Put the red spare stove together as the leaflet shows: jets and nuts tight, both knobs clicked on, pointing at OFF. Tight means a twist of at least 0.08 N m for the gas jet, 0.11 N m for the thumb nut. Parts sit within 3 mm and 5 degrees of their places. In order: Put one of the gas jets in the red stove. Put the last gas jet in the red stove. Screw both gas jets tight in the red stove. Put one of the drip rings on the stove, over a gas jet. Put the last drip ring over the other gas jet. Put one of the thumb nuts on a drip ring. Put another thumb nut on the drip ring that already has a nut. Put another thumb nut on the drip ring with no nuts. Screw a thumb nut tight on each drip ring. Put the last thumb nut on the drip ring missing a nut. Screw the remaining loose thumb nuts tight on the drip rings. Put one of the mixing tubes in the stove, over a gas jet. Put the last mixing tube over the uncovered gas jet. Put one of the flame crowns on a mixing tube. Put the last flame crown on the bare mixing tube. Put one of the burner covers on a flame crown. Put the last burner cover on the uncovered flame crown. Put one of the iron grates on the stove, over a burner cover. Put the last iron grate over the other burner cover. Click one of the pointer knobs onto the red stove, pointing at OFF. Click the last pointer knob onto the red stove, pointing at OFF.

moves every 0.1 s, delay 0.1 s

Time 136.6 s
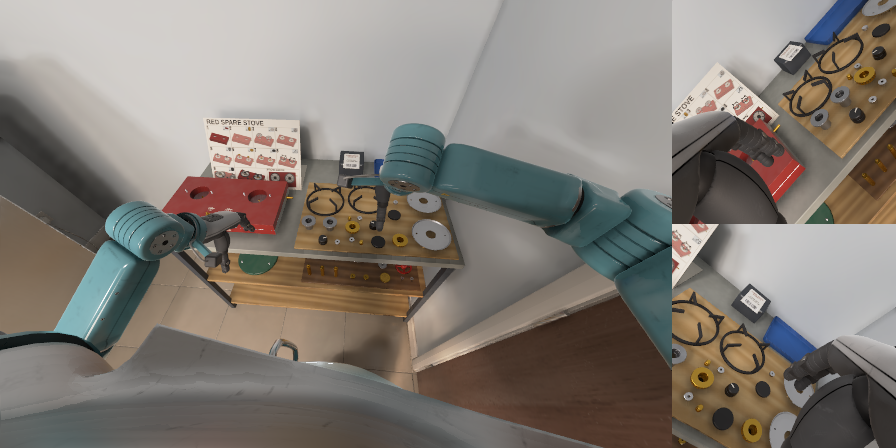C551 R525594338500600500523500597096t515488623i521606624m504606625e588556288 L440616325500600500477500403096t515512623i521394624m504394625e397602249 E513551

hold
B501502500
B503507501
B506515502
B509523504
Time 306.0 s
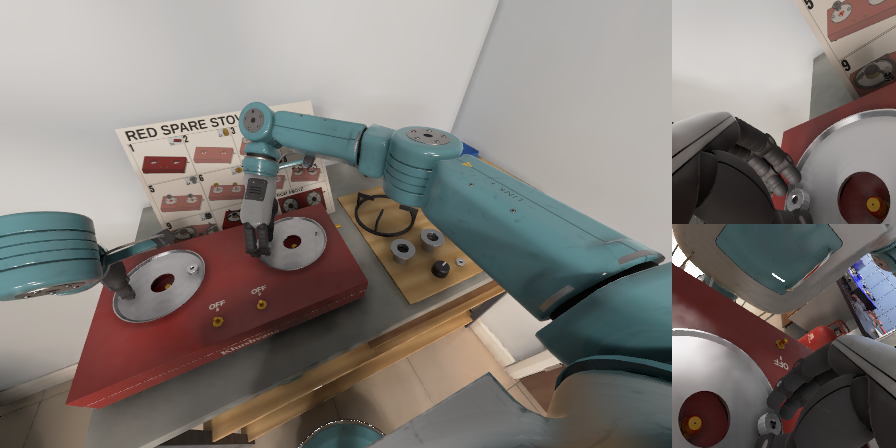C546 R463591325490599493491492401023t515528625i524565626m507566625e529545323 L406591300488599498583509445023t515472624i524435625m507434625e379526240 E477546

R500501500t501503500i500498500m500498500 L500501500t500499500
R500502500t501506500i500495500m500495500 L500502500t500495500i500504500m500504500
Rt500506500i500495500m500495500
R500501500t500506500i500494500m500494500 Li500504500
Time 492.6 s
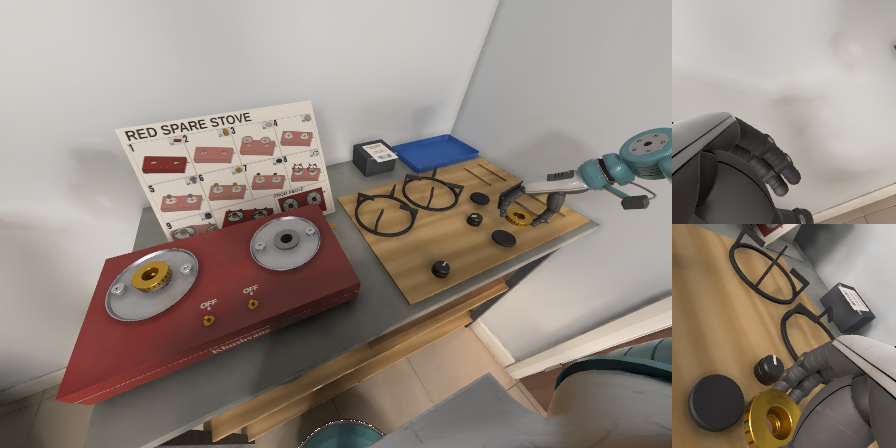C546 R612599353500600500420500559050t515515624i524579625m506580625e629544271 L336569282500600500565500424022t515472624i523435625m507435625e370538195 E477546

R446486491
R445488491
R445489491
R445489491
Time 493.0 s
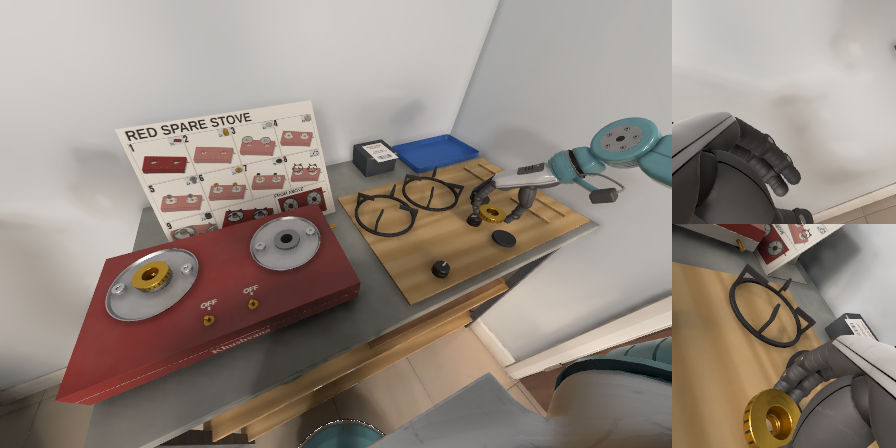C546 R590593349501600500420501559050t515515624i524579625m506580625e629543268 L336569282500600500565500424022t515472624i523435625m507435625e370538195 E477546

R445490491500500501500
R445491491t500516497i500492499
R445492491
R445493491
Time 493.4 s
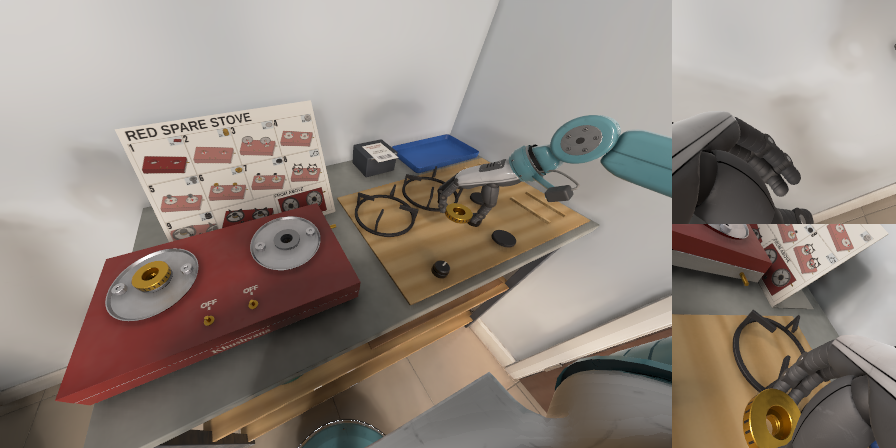C546 R567589345500600500420500559050t515515624i524579625m506580625e628542274 L336569282500600500565500424022t515472624i523435625m507435625e370538195 E477546

R445493490
R445493490
R445494491
R445494491
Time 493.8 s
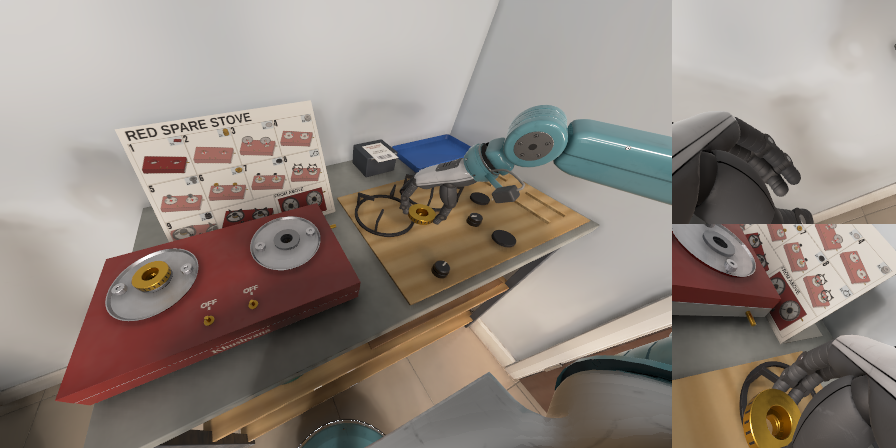C546 R544586341500600500420500559050t515515624i525579625m507580625e623541287 L336569282500600500565500424022t515472624i523435625m507435625e370538195 E477546

R445495491e470494541
R444494491
R445494491
R445495490
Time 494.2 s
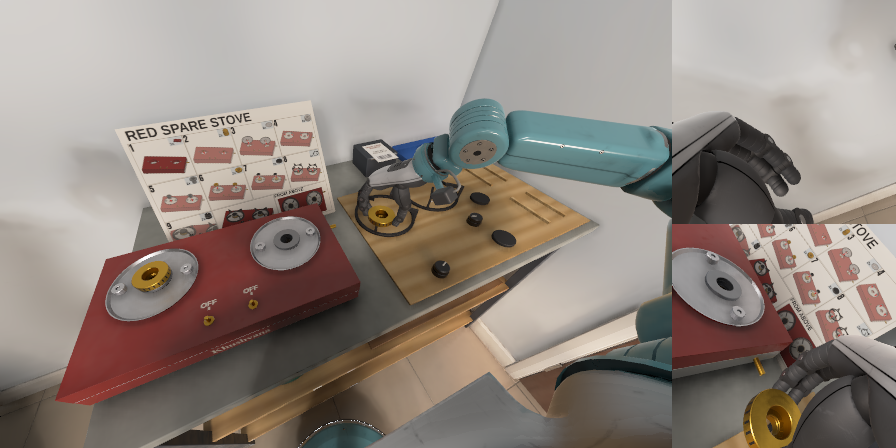C546 R520584338500600500420500559050t515515624i525579625m507580625e610539304 L336569282500600500565500424022t515472624i523435625m507435625e370538195 E477546

R445496491e453493534
R444496491e448493531
R444496490e447493526
R446497491e446495521
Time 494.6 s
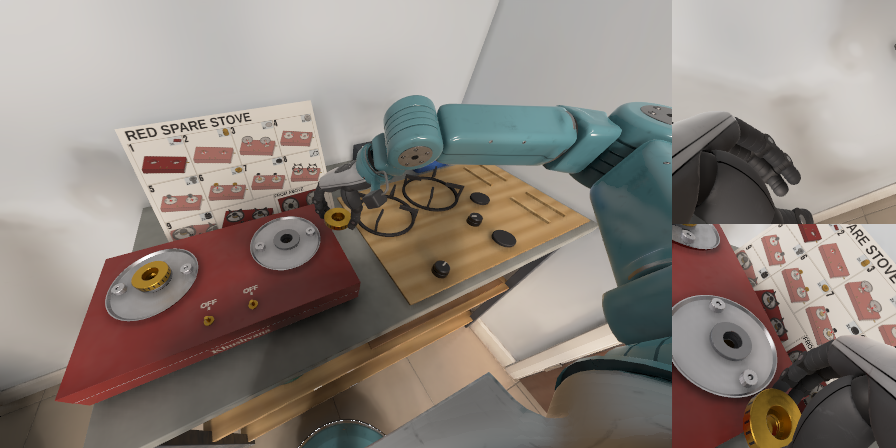C546 R497582334500600500420500559050t515515624i525579625m507580625e590537319 L336569282500600500565500424022t515472624i523435625m507435625e370538195 E477546

R453497492e452497515
R462498493e460497509
R473498495
R483499497
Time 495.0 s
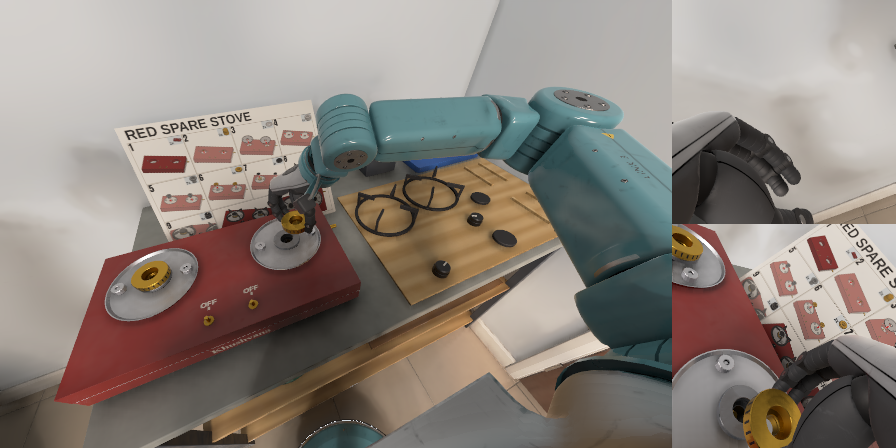C546 R477581330500600500420500560050t515515624i525579625m507580625e570535326 L336569282500600500565500424022t515472624i523435625m507435625e370538194 E477546

R492500499
R497500500
hold
hold
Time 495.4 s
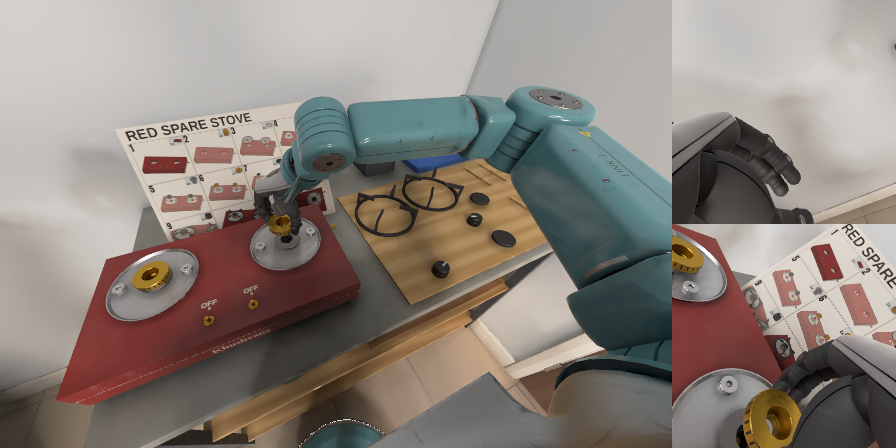C546 R472581330500600500420500560050t515515624i525579625m507580625e565535327 L336570282500600500565500424022t515472624i523435625m507435625e370538195 E477546

hold
R499503501498500495500t502516498
R497507502495500490500
R496509501495500490500
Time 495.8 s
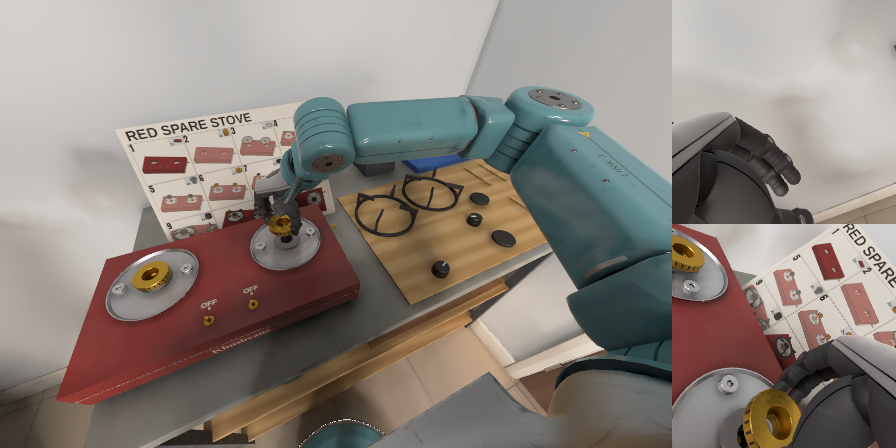C546 R472582330502600499420502560050t515515624i525579625m507580625e564535327 L336569282500600500565500424022t515472624i523435625m507435625e369538195 E477546

R498509501496500493500
R500510501
R500510500
R500508500
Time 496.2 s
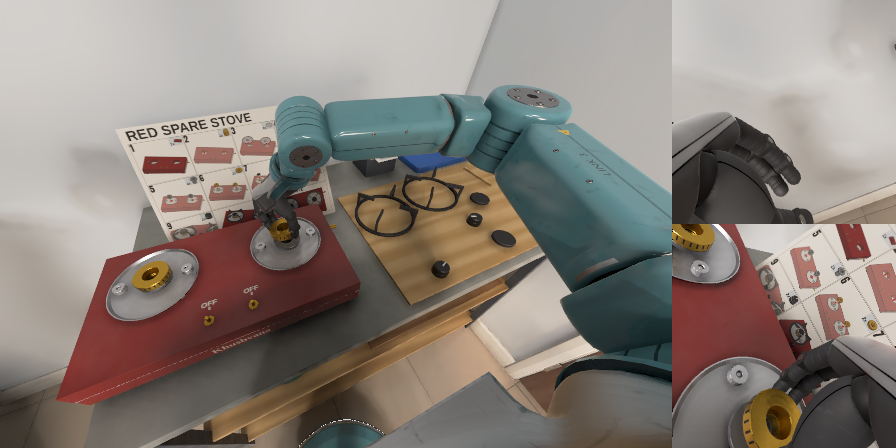C546 R472586330513599493421515559050t515515624i525579625m507580625e558535327 L336570282500600500565500424022t515472624i523435625m507435625e370538195 E477546

R500505500
R500503500
R500503500501500501500
R502503498505500506500
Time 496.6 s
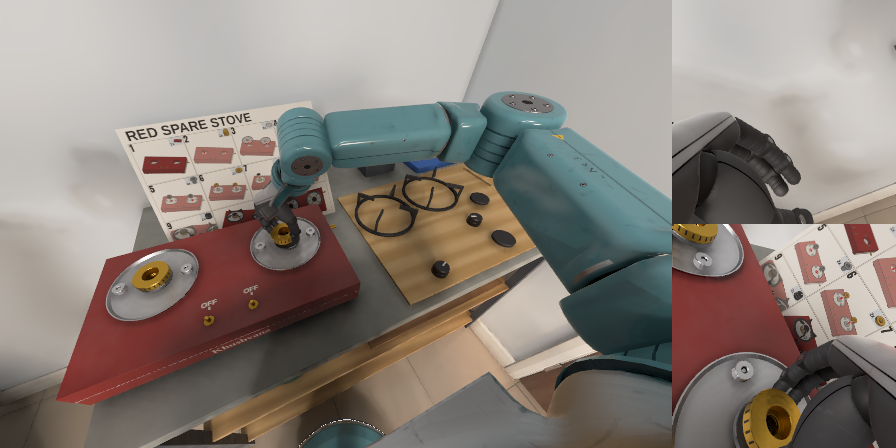C546 R472589330513599493421514559050t515515624i525579625m507580625e558537327 L336570282500600500565500424022t515472624i523435625m507435625e370538195 E477546

R504502497509500511500
R503501497507500509500
hold
hold
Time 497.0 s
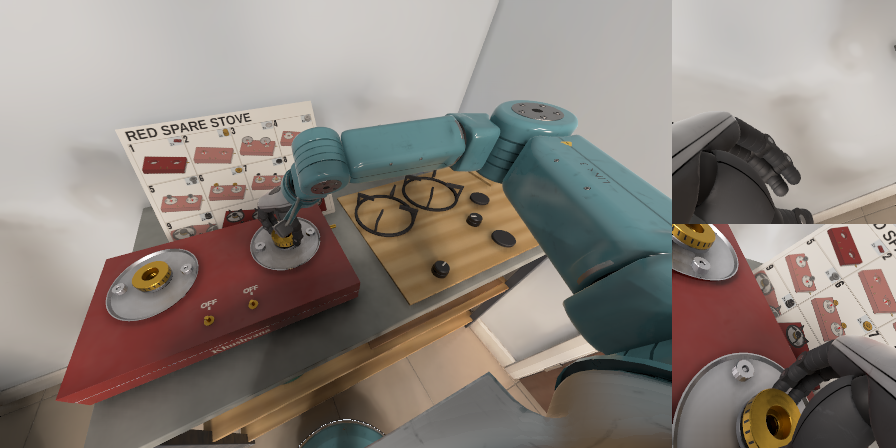C546 R472590330502600502420500560050t515515624i525579625m507580625e563539327 L336569282500600500565500424022t515472624i523435625m507435625e369538195 E477546

hold
hold
R500501500t500508499i499496500m500496499
R500503500t499500500i500499500m500499500
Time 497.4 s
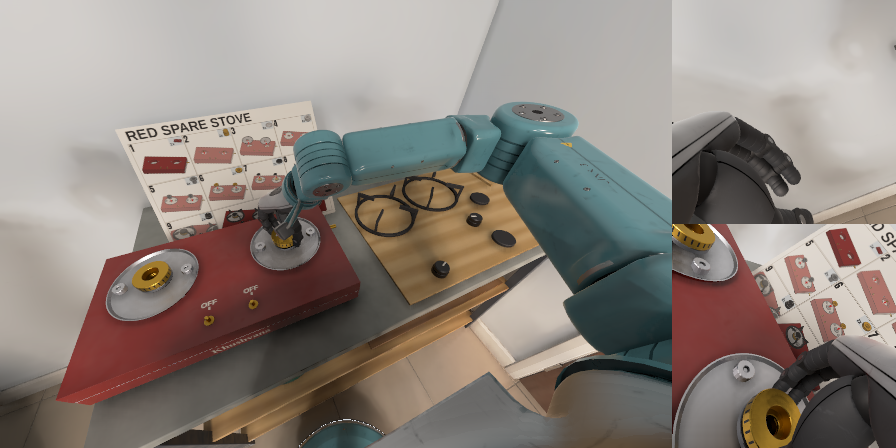C546 R472590330502600502420500560050t515515624i525579625m507580625e564539327 L336570282500600500565500424022t515472624i523435625m507435625e370538195 E477546

Rt500499500i500501500m500501500
Rt500499500i500502500m500502500
Rt500499500i500503500m500503500
Rt500498500i500503500m500503500
R500495500t500494500i500505500m500504500
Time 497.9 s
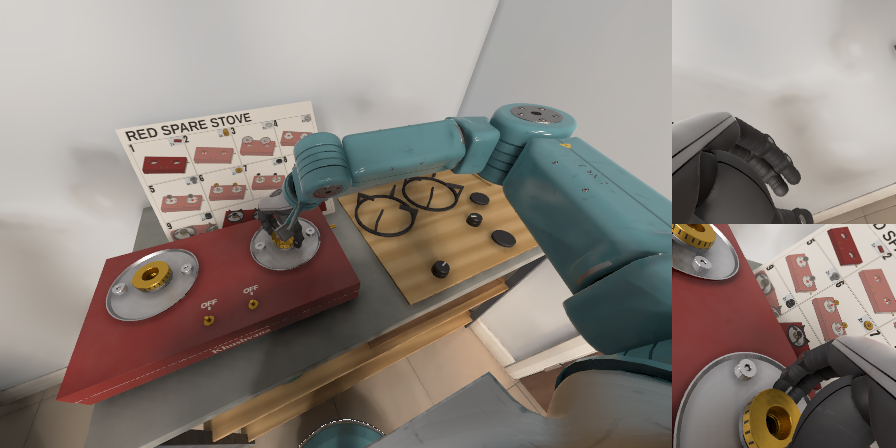C546 R472591330502600502420500560056t515512624i525582625m507583626e564540327 L336570282500600500565500424022t515472624i523435625m507435625e370538195 E477546

R501488500t500495500e502490500
R506482501t500497500i499502500
R514480502500499500500
R528483503500498500500
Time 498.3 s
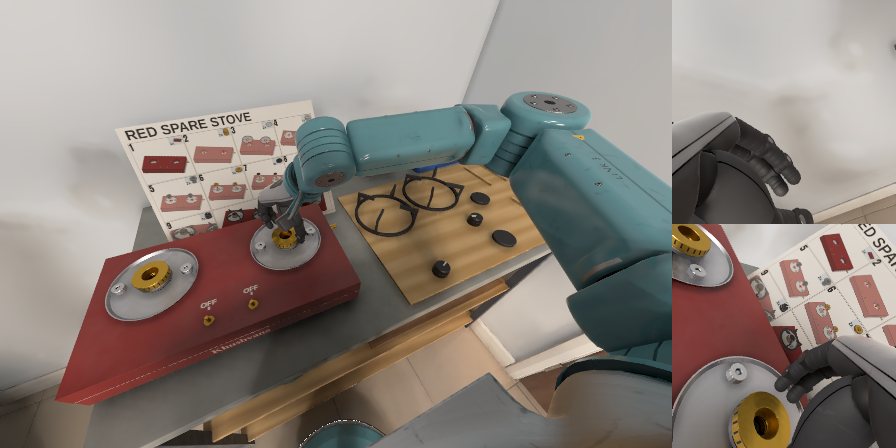C546 R474585330502600502420500560064t515507624i524586625m507586626e565536327 L336569282500600500565500424022t515472624i523435625m507435625e370538195 E477546

R541489504499497500500
R550495506499497500500
R554499506499497500500e558501478
R555501506500497500500
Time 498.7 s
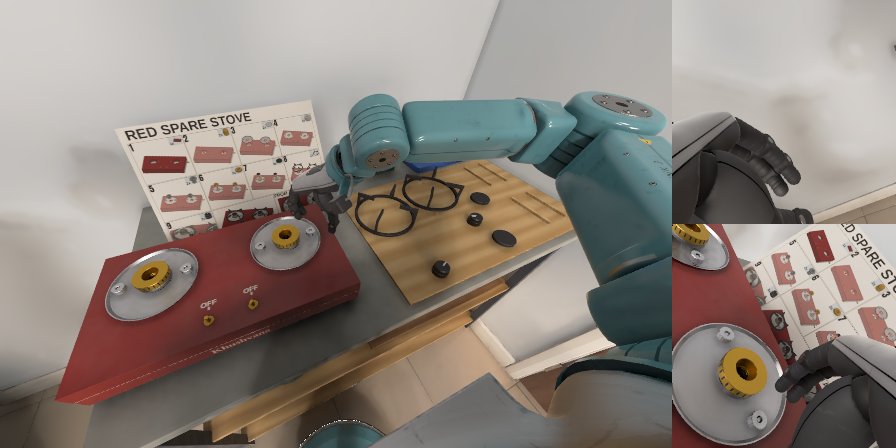C546 R491581332501600502417500556064t515507624i524586625m507586626e581535323 L336569282500600500565500424022t515472624i523435625m507435625e370538195 E477546

R555502506500497500500
R556504506499497500500
R556505507499497500500
R555506506499497500500
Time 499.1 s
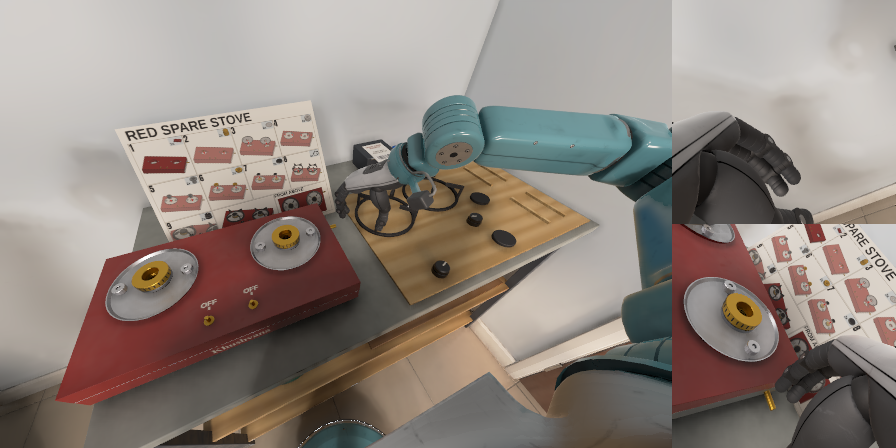C546 R515582334500600502415499553064t515507624i524586625m507586626e604538309 L336569282500600500565500424022t515472624i523435625m507435625e370538195 E477546

R555506506500497499500
R555507507500497499500
R555507507499497500500
R555508506499497500500
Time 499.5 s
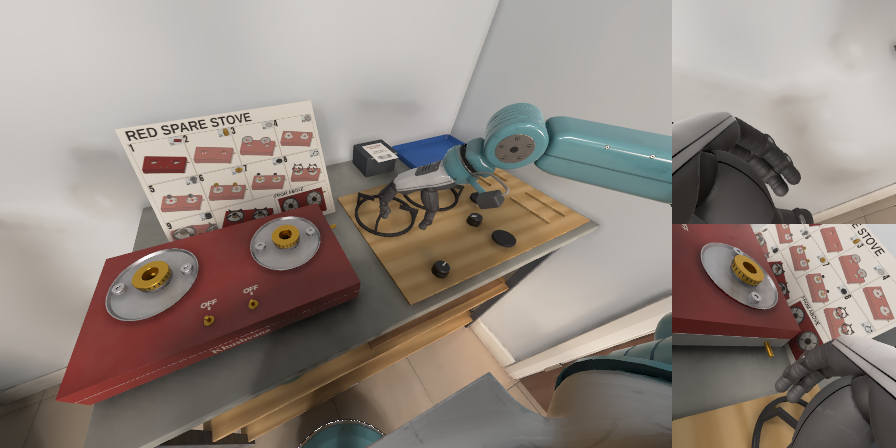C546 R538585337500600501413499549064t515507624i524586625m507586626e620541291 L336569282500600500565500424022t515472624i523435625m507435625e370538195 E477546

R556508506500497500500
R556509507500497499500e513504469
R555510507500497499500e509506474
R554510506500496499500e506505479
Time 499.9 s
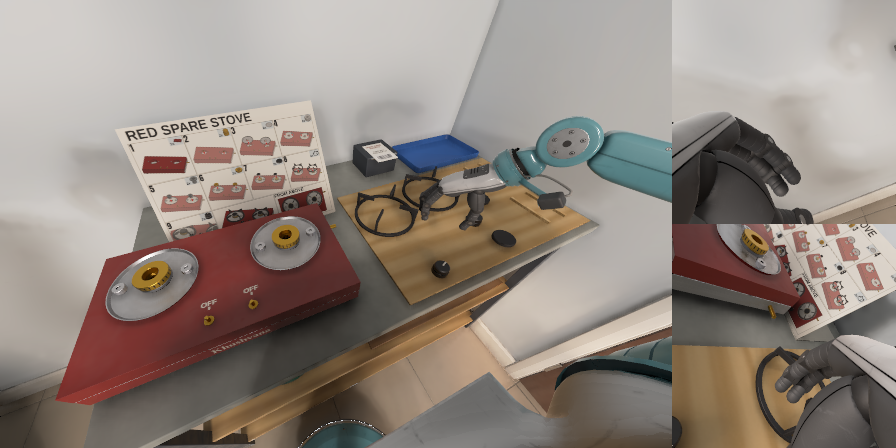C546 R561589340500600501411499545064t515507624i524586625m507586626e627542275 L336569282500600500565500424022t515472624i523435625m507435625e370538195 E477546

R555510506499496499500e504502484
R555511506499497500500e503503488
R554512507500497500500
R554513506500497499500
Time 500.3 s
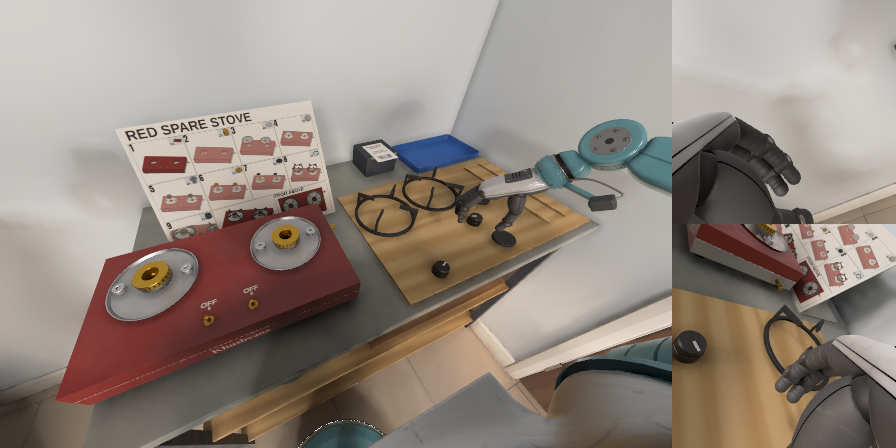C546 R584593342499600500409499541064t515507624i524586625m507586626e629544268 L336569282500600500565500424022t515472624i523435625m507435625e370538195 E477546

R552514506500497499500
R542513505
R530510504500498499500
R516506502
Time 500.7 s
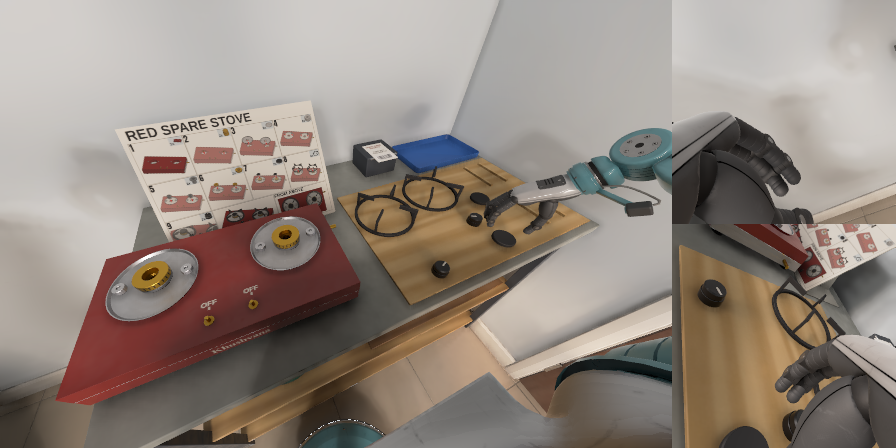C546 R604598344499600500407499538064t515507624i524586625m507586626e629544268 L336569282500600500565500424022t515472624i523435625m507435625e369538195 E477546

R506502500
hold
R500500500
hold
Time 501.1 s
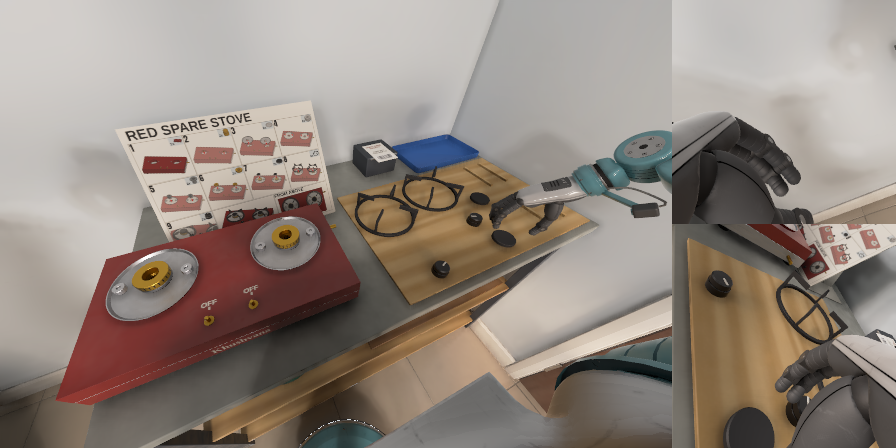C546 R607599345500600500407500537064t515507624i524586625m507586626e629544269 L336569282500600500565500424022t515472624i523435625m507435625e370538195 E477546

hold
R500509500t500502500i500499500m500499500
R500518501
R500522501t500501500
R500520500
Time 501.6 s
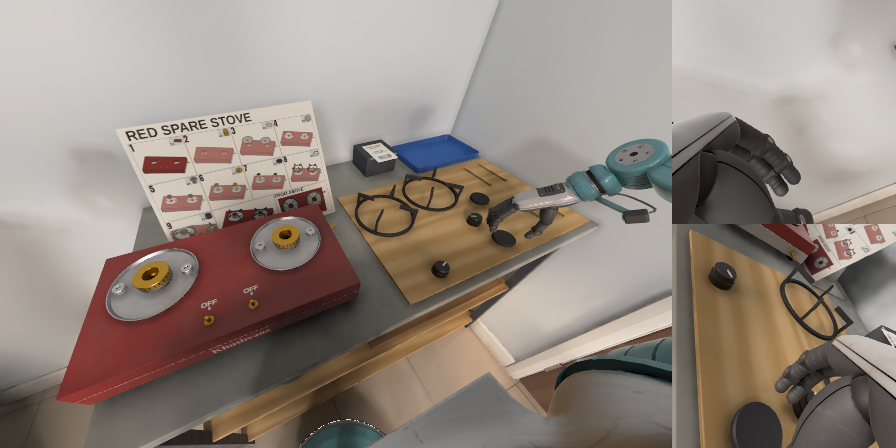C546 R607604345500600500407500537062t515509624i524585625m507586626e629544269 L336569282500600500565500424022t515472624i523435625m507435625e370538195 E477546

R500515500
R500509500
R500504500
hold
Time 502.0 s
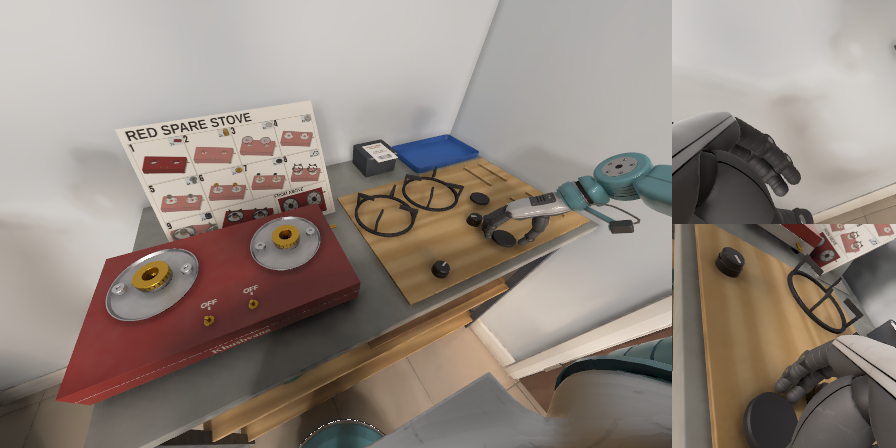C546 R607610345500600500407500537062t515509624i524585625m507585626e629544271 L336569282500600500565500424022t515472624i523435625m507435625e370538195 E477546

hold
Rt500503500i500497500m500497500
Rt500506500i500495500m500495500
Ri500495500m500495500
Rt500505500i500495500m500495500
Rt500504500i500495500m500495500
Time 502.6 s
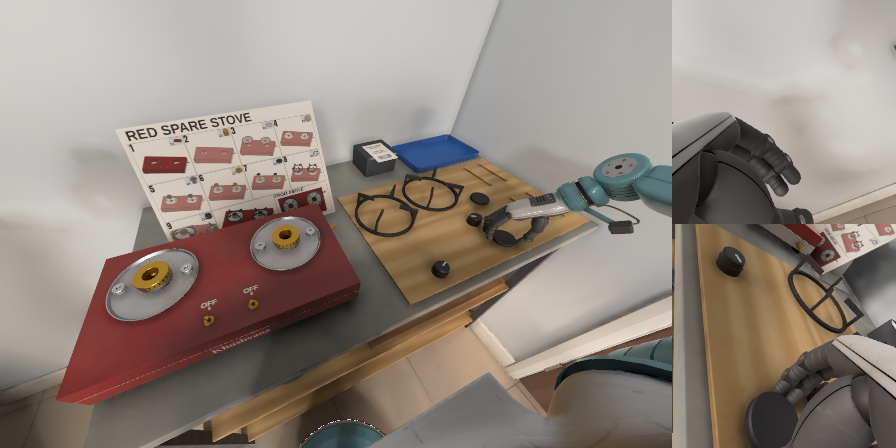C546 R607610345500600500407500537051t515514624i524580625m507580626e629544271 L336569282500600500565500424022t515472624i523435625m507435625e370538195 E477546

Rt500504500i500495500m500499500
Rt500503500i500499500m500498499
Rt500508500i500498500m500496499
Rt501513498i499495499m500494498
Rt501513498
R500499500t501514498i499493499m500492498
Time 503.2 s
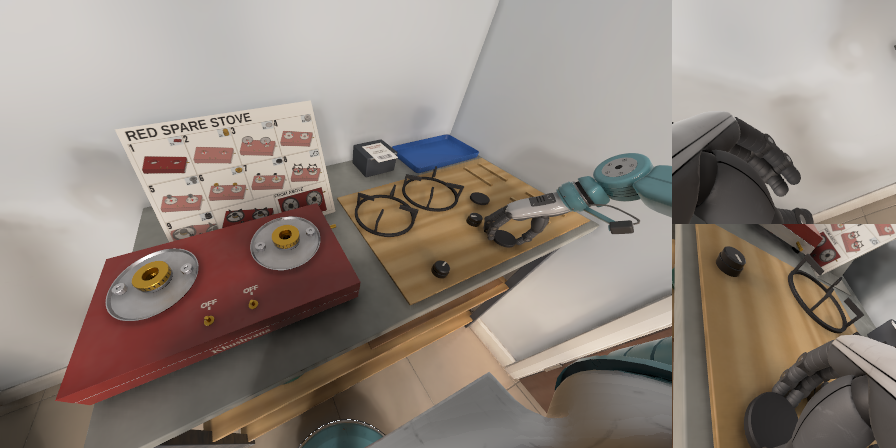C546 R607610345500600500407500537048t515516624i524578625m507579625e629544271 L336569282500600500565500424022t515472624i523435625m507435625e370538195 E477546

R500494500
R498489500
R490486498
R480485496
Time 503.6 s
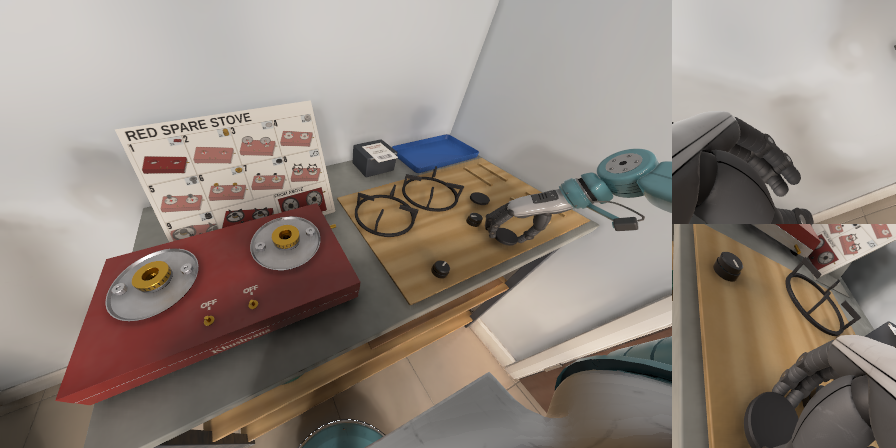C546 R606607345500600500407500537047t515516624i524578625m507578625e629544270 L336569282500600500565500424022t515472624i523435625m507435625e370538195 E477546

R469486494e502502492
R460486492
R453486491
R449487489
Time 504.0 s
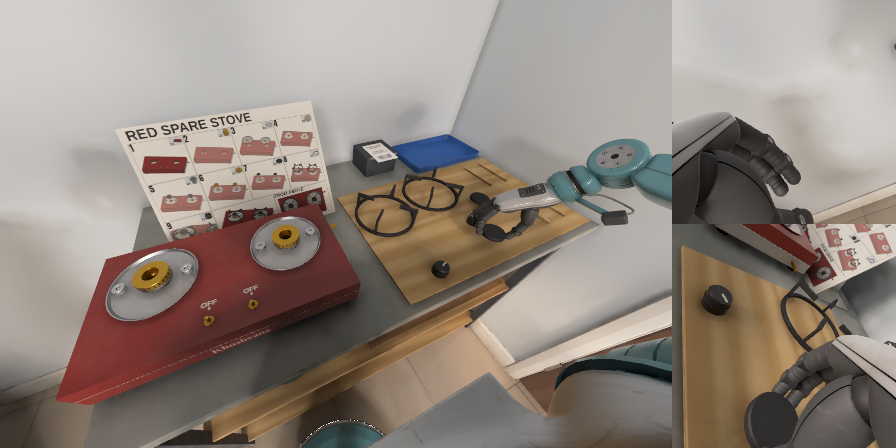C546 R592601342500600500407500537047t515516624i524578625m507578625e629544267 L336569282500600500565500424022t515472624i523435625m507435625e370538195 E477546

R447487489
R447487489
R447488489
R447488489
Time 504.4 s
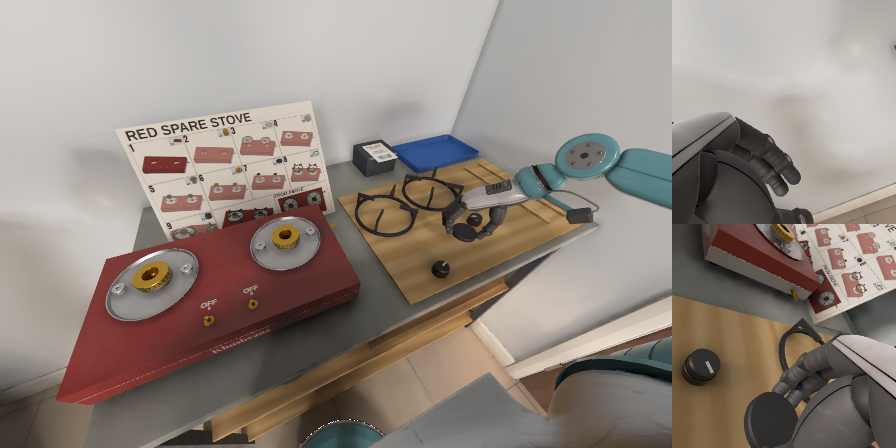C546 R570596337501600500407500537047t515516624i524578625m507578625e629543269 L336569282500600500565500424022t515472624i523435625m507435625e370538195 E477546

R447488489
R447489489
R447489490
R447490490
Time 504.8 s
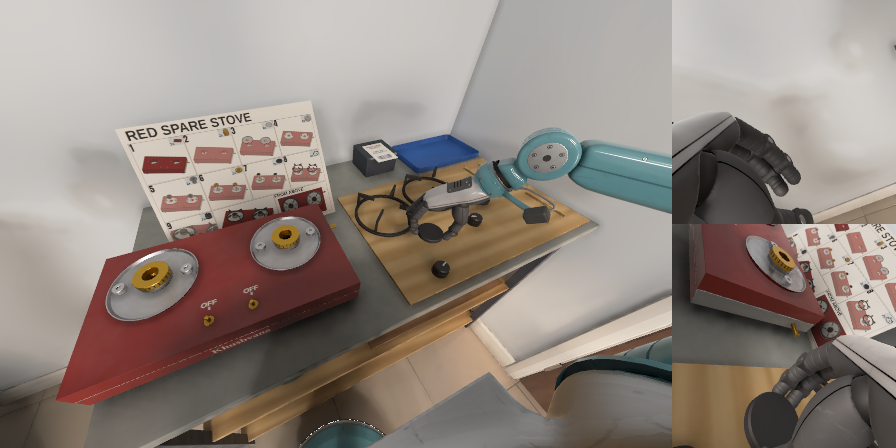C546 R548591333501600500407500537047t515516624i524578625m507578625e626542278 L336569282500600500565500424022t515472624i523435625m507435625e370538195 E477546

R447490489
R447490489
R447490489500500501500e472494541
R447491489e467492541
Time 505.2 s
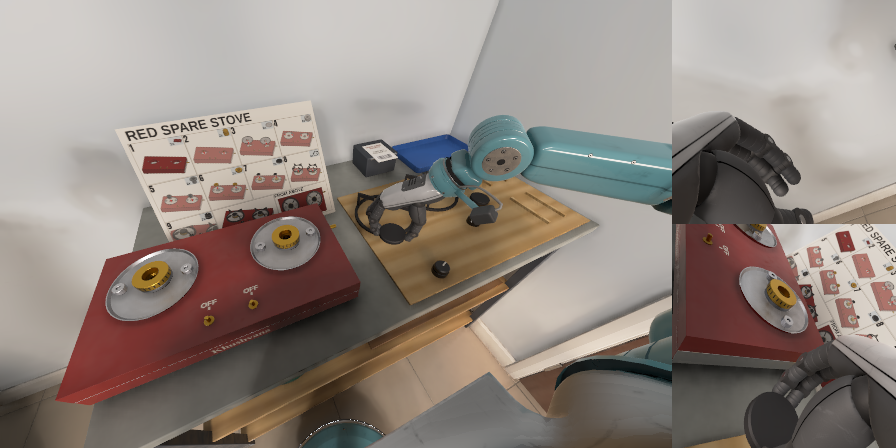C546 R525587329500600500407500537047t515516624i524578625m507578625e618541295 L336569282500600500565500424022t515472624i523435625m507435625e370538195 E477546

R447490489e461489540
R447491489
R447491489
R447492489
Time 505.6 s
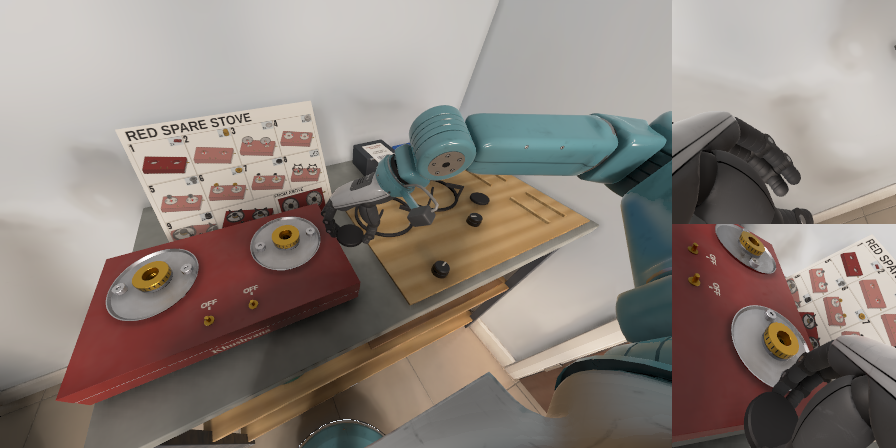C546 R503583324500600500407500537047t515516624i524578625m507578625e601537312 L336569282500600500565500424022t515472624i523435625m507435625e370538195 E477546

R446492489
R446492489e443489521
R447493489
R447493489
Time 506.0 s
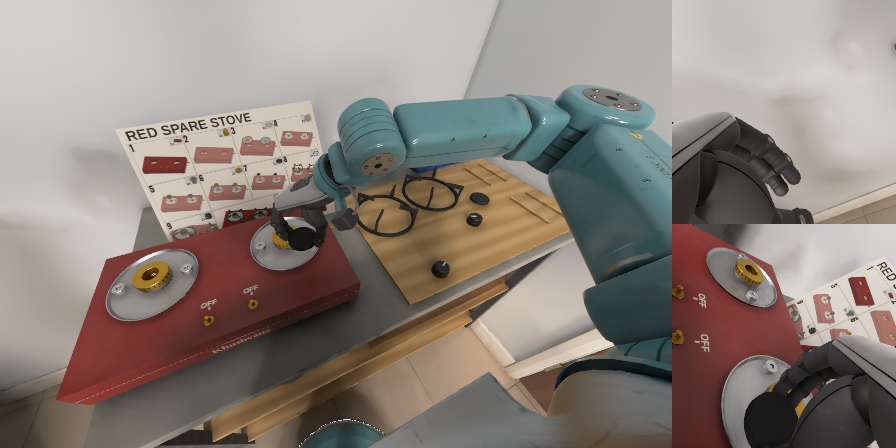C546 R480580319500600500407500537047t515516624i524578625m507578625e578534324 L336569282500600500565500424022t515472624i523435625m507435625e370538195 E477546

R447494489
R447494489
R447495489e447494498
R446496489e445493493
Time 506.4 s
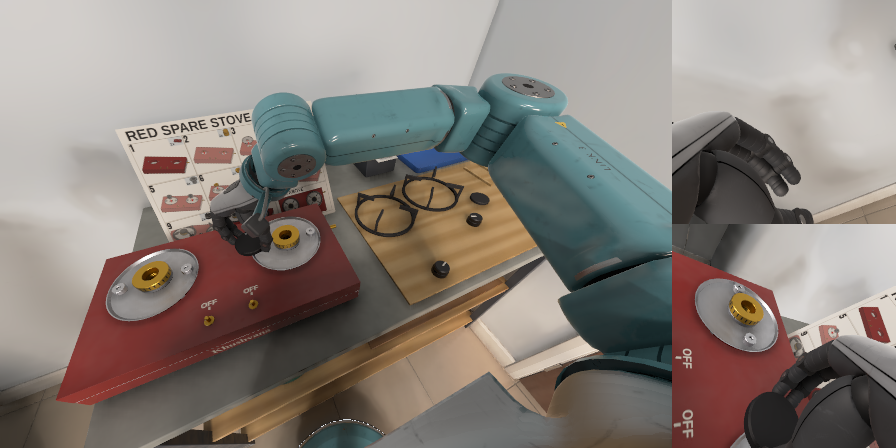C546 R458578315500600500407500537047t515516624i524578625m507578625e554532327 L336570282500600500565500424022t515472624i523435625m507435625e370538195 E477546

R446497490m500493499
R447498490
R447499490
R448501490
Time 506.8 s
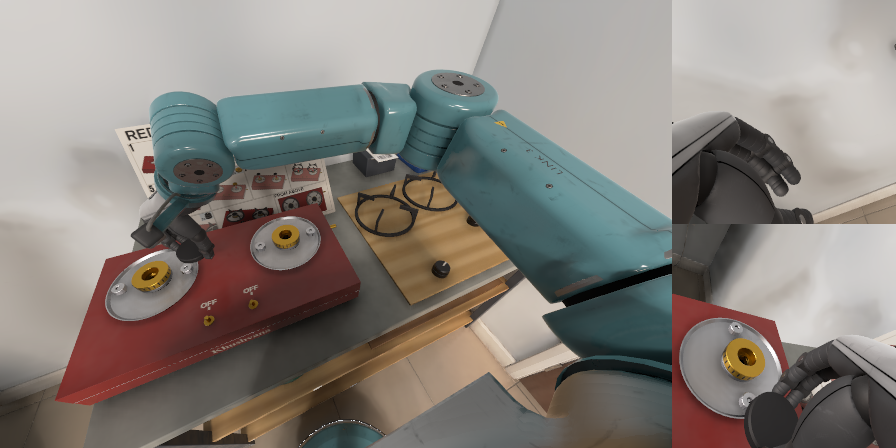C546 R435577310501600500407501537047t515516624i524578625m507578625e531530323 L336569282500600500565500424022t515472624i523435625m507435625e370538195 E477546

R454503491
R463505493e466503480
R474505496e478501485
R484504498
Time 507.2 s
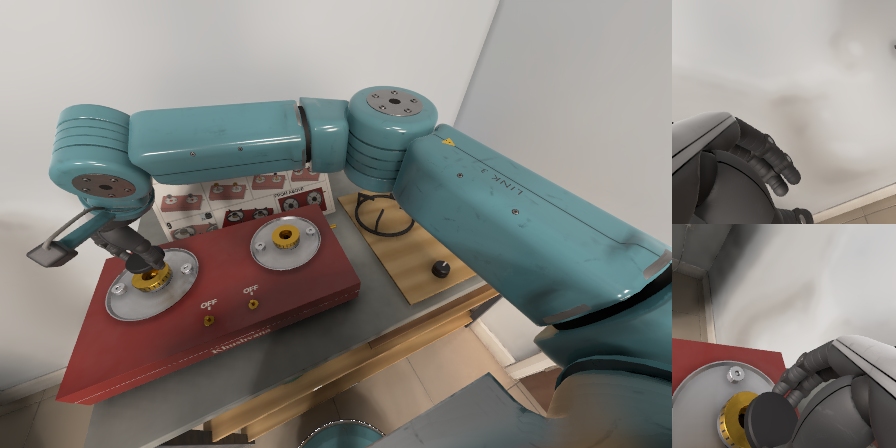C546 R418578306501600500407501537047t515516624i524578625m507578625e513532314 L336569282500600500565500424022t515472624i523435625m507435625e370538195 E477546

R493502500
hold
hold
hold
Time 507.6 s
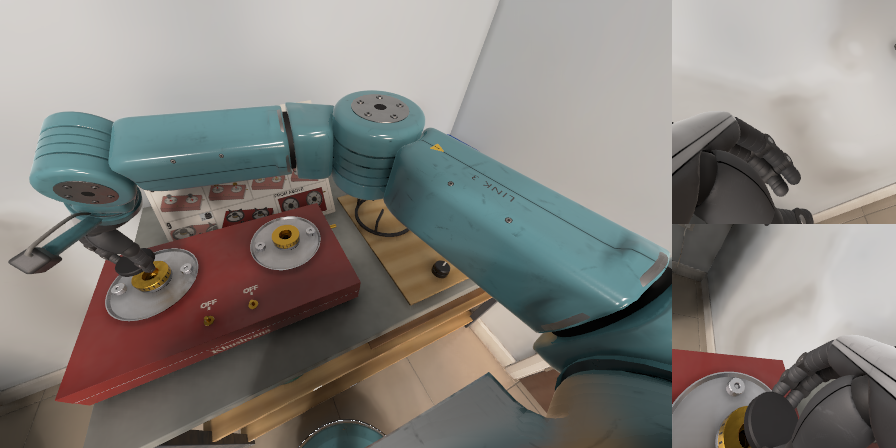C546 R415579306500600500407500537047t515516624i524578625m507578625e509532311 L336569282500600500565500424022t515472624i523435625m507435625e370538195 E477546

hold
R498504501498500495500
R496508502496500490500
R496510501496500489500
R498510501498500493500
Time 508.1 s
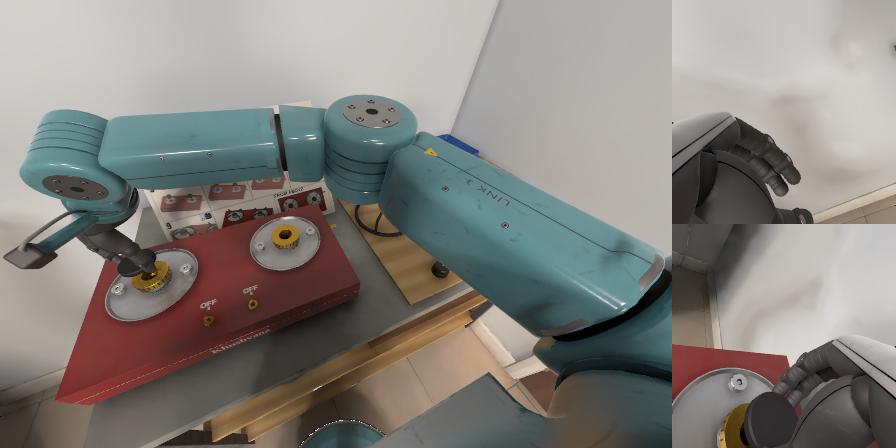C546 R414581306507600497407507537047t515516624i524578625m507578625e506533308 L336569282500600500565500424022t515472624i523435625m507435625e370538195 E477546

R500510500499500497500
R501510500500500499500
R500508500
R500506500
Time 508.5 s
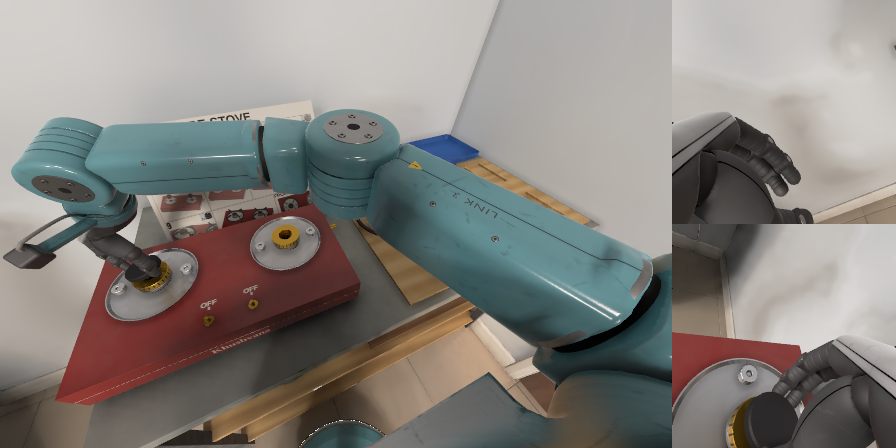C546 R414585306514599495408514536047t515516624i524578625m507578625e503535306 L336569282500600500565500424022t515472624i523435625m507435625e370538195 E477546

R500504500
R500503500500500501500
R502502500503500507500
R504502499505500513500
